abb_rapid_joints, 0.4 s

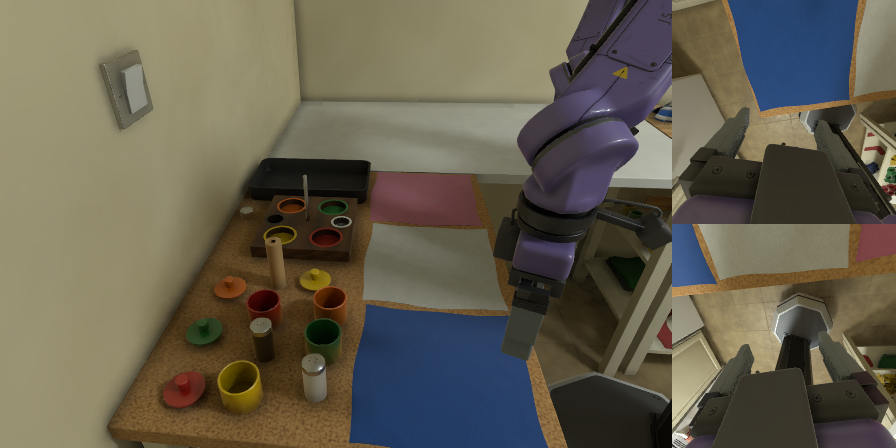R joints 135 -6 59 103 -21 -56 65, 330 117 130, -9 14 -99, 42 -89 -16, 94. L joints 157 -3 -46 121 40 -56 -45, 345 475 169, 0 0 -100, 0 -100 0, 94. Torso joints 727. Base. Camera 364 887 532, 40 -73 -55, -89 -46 -3
T_ROB_R: MoveAbsJ [134.5,-6.2,58.9,103.0,-20.8,-56.1,65.2], vmax, fine, tool0;
T_ROB_R: g_MoveTo 94.0;
T_ROB_L: MoveAbsJ [157.3,-3.2,-45.5,120.8,39.8,-55.8,-45.1], vmax, fine, tool0;
T_ROB_L: g_MoveTo 94.0;
Set_torso [727.4];
Set_base [0.0,0.0,0.0];

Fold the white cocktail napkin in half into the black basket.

T_ROB_R: MoveAbsJ [134.7,-7.3,58.0,102.5,-26.6,-62.6,76.4], vmax, fine, tool0;
